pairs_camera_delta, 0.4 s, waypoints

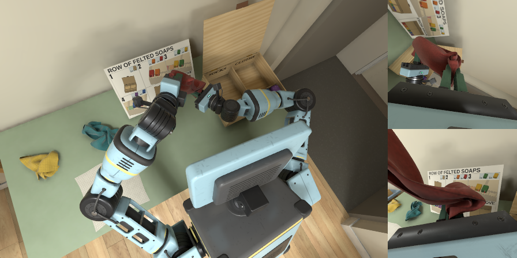R -22 -178 856, -79 -51 33, 60 -74 30, 4. L -49 -160 636, 20 -68 70, 16 -68 -71, 8. Base. Camera 1868, 10 -30 -95

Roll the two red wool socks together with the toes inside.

R: position x=-1 y=+6 z=-14 rotation rx=+2.7 ry=-8.0 rz=-10.5 grip=+1 | L: position x=+2 y=+27 z=+19 rotation rx=-2.0 ry=+0.8 rz=+9.4 grip=-2 | base forward=+0 left=+0 turn_left=+0.0
